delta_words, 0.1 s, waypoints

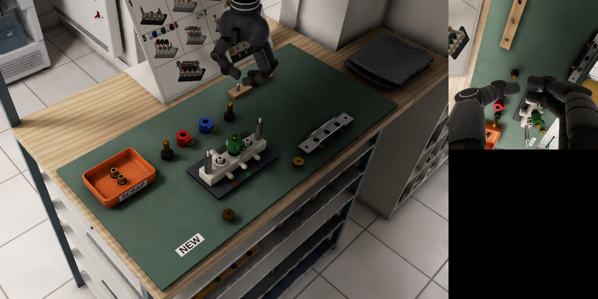R 66 646 853, 4 100 -1, 89 -4 -46, 10, tips 0 -17 158, 15 16 160, -15 16 160. Base. Camera 785, 3 72 69, 100 -4 0

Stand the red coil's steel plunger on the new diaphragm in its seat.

R right 1 down 9 away 27 ccw 3t500499500i500500500m500499500 B500500500
